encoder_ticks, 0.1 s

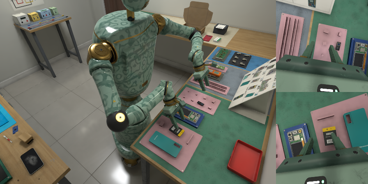R joints 66 34 -85 120 66 -110 -57, 459 -112 52, 50 -3 -86, -6 -100 0, 60. L joints 65 54 -77 126 67 -94 -81, 474 209 80, 50 -3 -86, -4 -100 1, 50. Torso joints 325. Base. Camera 629 -642 752, -48 57 -67, 79 61 -4
2802,2433,1076,3415,2804,798,1401,60,2782,2658,1175,3479,2805,978,1123,50,325,0,0,2048

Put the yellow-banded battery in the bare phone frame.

2793,2473,1081,3408,2790,841,1369,60,2782,2658,1174,3479,2805,979,1123,50,325,0,0,2048
